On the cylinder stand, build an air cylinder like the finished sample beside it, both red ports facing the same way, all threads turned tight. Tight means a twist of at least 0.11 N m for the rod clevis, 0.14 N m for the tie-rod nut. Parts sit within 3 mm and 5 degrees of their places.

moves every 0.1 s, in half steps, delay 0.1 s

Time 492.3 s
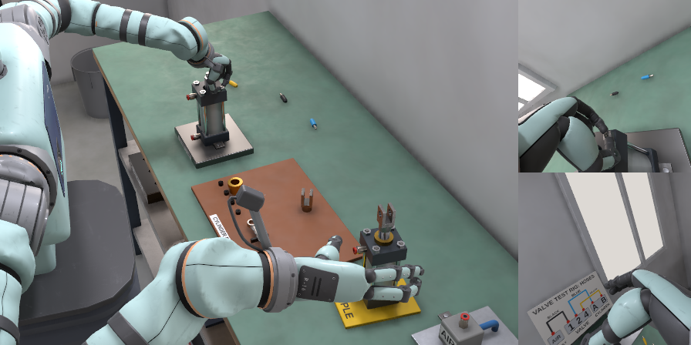C538 R524641397556539574581496441081t513490603i518589604m503590605e424652340 L466723618500600500448500414003t516473591i515451592m505463553e381663603

L500500500500528500500
L501500498500528500500
L501502498500526500500
L501502498500516500500
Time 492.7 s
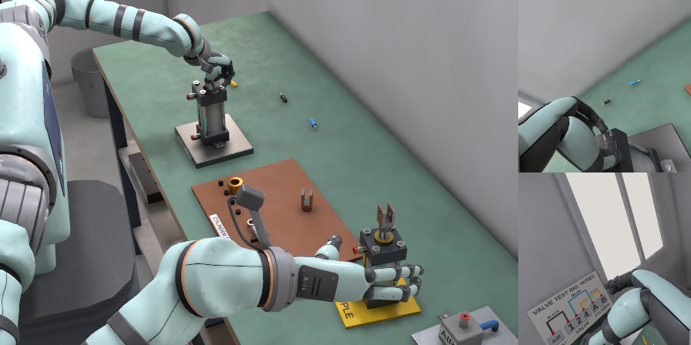C538 R524641397556539574581496441081t513490603i518589604m503590605e424652340 L466723619500600500432500427003t517473591i515451592m505463553e378660604

hold
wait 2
L500498500t499479486m500500499
hold
hold
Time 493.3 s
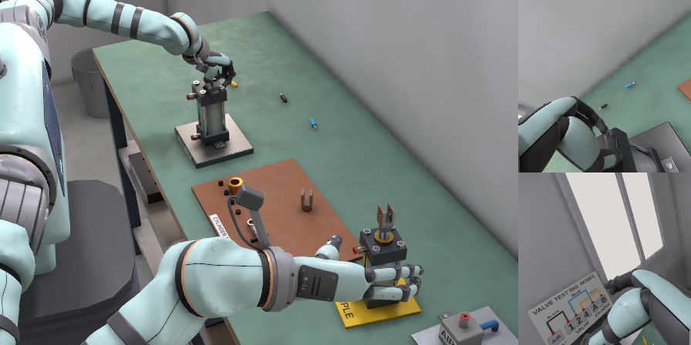C538 R524641397556539574581496441081t513490603i518589604m503590605e424652340 L466723619500600500427500432004t518473591i515451592m505463553e378658604

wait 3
L500498500
hold
Lt498480486i505521483
Lt498489494i502512493
Lt500499500i500501500
Lt500501500i499499500
Lt500502500i497498500
